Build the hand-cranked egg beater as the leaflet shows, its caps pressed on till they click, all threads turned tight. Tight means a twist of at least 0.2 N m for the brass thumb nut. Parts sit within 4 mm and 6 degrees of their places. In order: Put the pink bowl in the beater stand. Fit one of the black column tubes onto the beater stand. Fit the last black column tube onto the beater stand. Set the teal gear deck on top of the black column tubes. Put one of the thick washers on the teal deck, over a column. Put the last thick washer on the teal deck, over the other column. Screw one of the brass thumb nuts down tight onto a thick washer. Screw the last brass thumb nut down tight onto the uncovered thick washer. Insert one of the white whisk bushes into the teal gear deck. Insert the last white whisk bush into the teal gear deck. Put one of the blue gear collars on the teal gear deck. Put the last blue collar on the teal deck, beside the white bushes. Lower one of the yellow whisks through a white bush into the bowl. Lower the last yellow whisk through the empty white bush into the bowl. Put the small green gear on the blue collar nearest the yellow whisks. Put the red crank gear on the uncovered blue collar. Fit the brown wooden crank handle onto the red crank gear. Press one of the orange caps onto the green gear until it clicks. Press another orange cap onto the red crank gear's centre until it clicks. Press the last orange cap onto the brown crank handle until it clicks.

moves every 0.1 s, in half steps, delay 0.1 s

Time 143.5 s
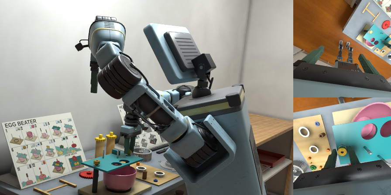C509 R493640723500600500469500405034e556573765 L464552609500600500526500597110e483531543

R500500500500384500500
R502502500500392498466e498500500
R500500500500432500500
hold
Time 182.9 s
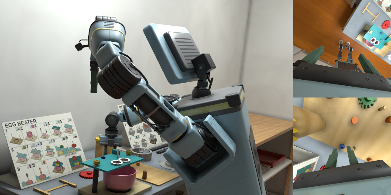C509 R468667771500600500600500508030e539586758 L464552609500600500526500597110e483531543

hold
hold
R500518500
R500532500
R500530498
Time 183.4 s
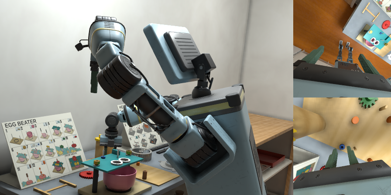C509 R468670771500600500600500508030e538588758 L464552609500600500526500597110e483531543

R498520500
R500512500
R500508500
hold
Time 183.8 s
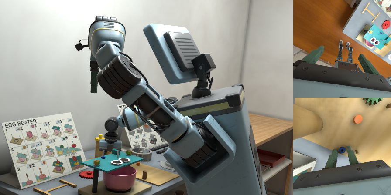C509 R468674771500600500600500508030e538590757 L464552609500600500526500597110e483531543

R500502500
R500500500500500500470
hold
hold
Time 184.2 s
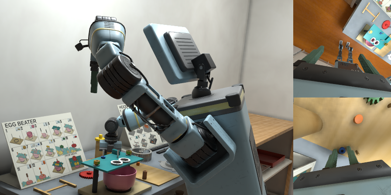C509 R468674771500600500600500508018e538590757 L464552609500600500526500597110e483531543

hold
hold
hold
R501474496500498500500
R501446490500496500500
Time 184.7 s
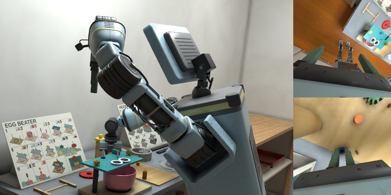C509 R468670770500600500600500509018e538589758 L464552609500600500526500597110e483531543

R505426478500492500500e518456513
R509420463500486500500e522452513
R511418447500478498500
R515422433498474498500
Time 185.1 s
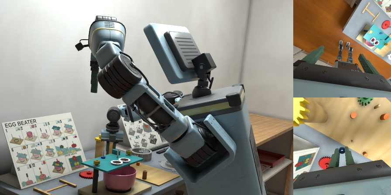C509 R470653761500600500598500522018e544579761 L464552609500600500526500597110e483531543

R516426426498470500500
R519432420500468500500
R518438414500466498500e504466499
R518442412500464498500
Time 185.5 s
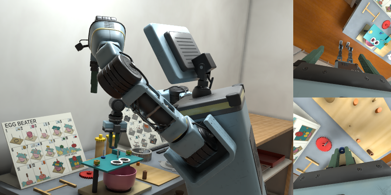C509 R473640745500600500591500542018e547572762 L464552609500600500526500597110e483531543

R519448410498464498500
R519454408498464498500
R521460408500462500500
R521466410500464500500
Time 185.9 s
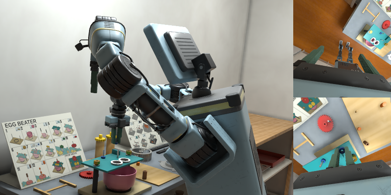C509 R478628723500600501573500569018e545568760 L464552609500600500526500597110e483531543

R518480416498466500500e478480485
R515492425498470500500
R511508451500480498500
R506522475500490498500
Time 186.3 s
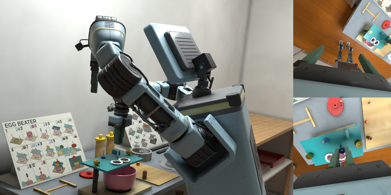C509 R481628709501600501558499581018e540565757 L464552609500600500526500597110e483531543

R501520490
R500510498
R500504500
hold
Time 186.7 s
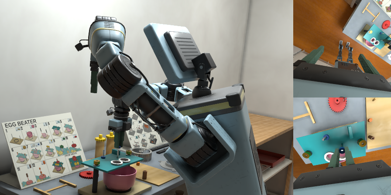C509 R481630708500600500558499582018e539566757 L464552609500600500526500597110e483531543

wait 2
R502504500
R502506500
R500508500
R500508500
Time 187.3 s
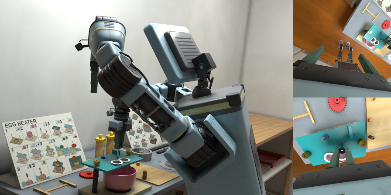C509 R481631708501600500558499581018e539567757 L464552609500600500526500597110e483531543

R500508500
R500508500
R500508500
R500508500
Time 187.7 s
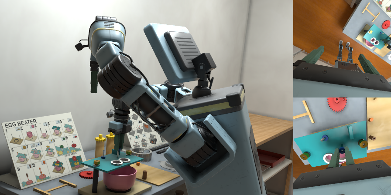C509 R481633708500600501558499581018e539568757 L464552609500600500526500597110e483531543

hold
hold
hold
R500516500
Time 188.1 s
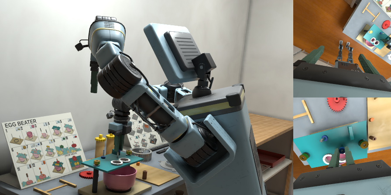C509 R481634708500600501558499581018e539568757 L464552609500600500526500597110e483531543

R500534500
R500536500
R500528500
R500520500
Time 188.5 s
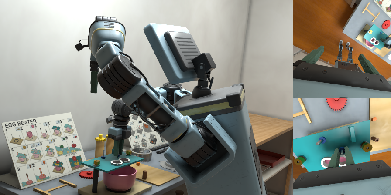C509 R481641708501600501558499581018e538571757 L464552609500600500526500597110e483531543

R500510500
hold
hold
R500500500498500500510
R500500500498500500509
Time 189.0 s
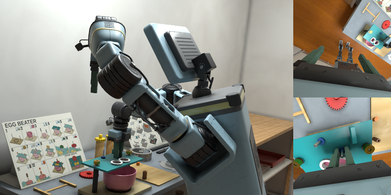C509 R481642708501600500558500581023e538572757 L464552609500600500526500597110e483531543

R500500500500500500500
hold
R500496500
R500476500e504482501
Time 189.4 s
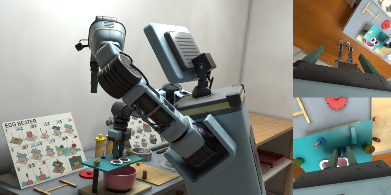C509 R481641708501600500558500581027e538572757 L464552609500600500526500597110e483531543

R500450500
R500428500
R497418506500500502503
R489432533503502505500
